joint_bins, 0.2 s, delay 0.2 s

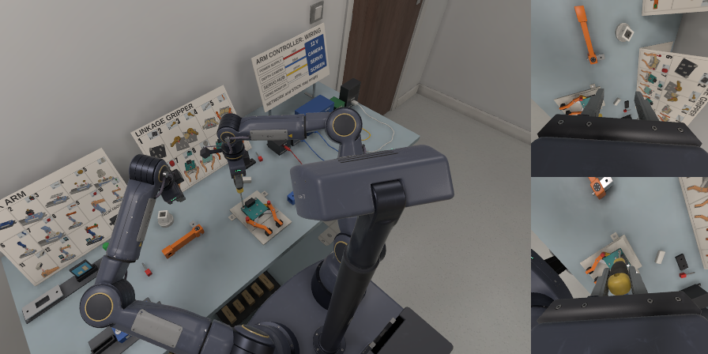R joints 12 38 50 82 136 -85 -20, 496 -111 194, 1 3 -100, 89 -45 -1, 33. L joints 24 63 100 82 96 -96 134, 551 77 255, 34 -27 -90, 91 -16 39, 55. Torso joints 498. Base. Camera -112 228 1007, 52 -39 -76, -66 -75 -6

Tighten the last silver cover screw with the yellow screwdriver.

119 125 115 128 133 131 214 0 128 128 128 128 128 128 128 128 128 128 128 128
